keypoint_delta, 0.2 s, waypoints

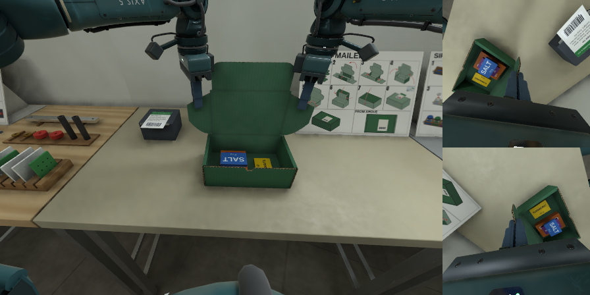R 213 194 428, -1 100 4, -45 3 -89, 2. L -63 194 439, 1 100 4, -37 -3 93, 2. Base. Head 9 38. Camera 382, 0 62 78, 100 0 0

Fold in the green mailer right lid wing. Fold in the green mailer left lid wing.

R499502495500500495501500505 L502501494498500497498500507 B500500500 E497498
